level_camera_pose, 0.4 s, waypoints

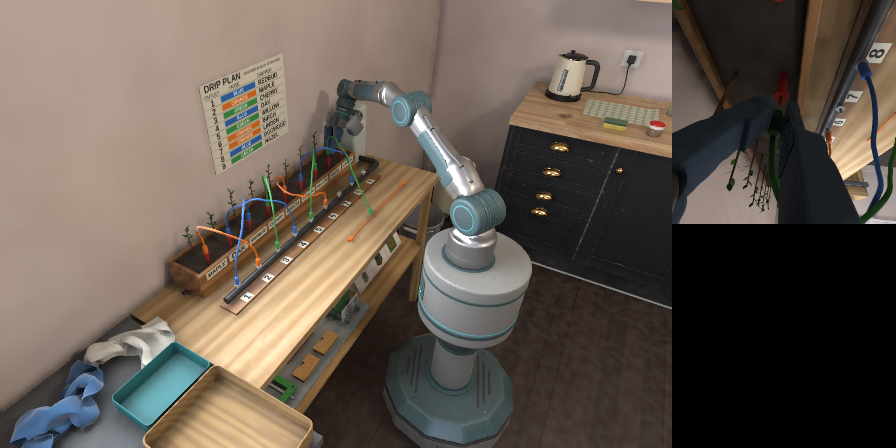R -29 840 1633, -30 89 -34, 69 -4 -72, 12. Base. Camera 1001, -1 60 80, 100 1 0
R493710658470589466569496428012 B500500500

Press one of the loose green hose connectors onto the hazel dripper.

R493711658469589466569497428000
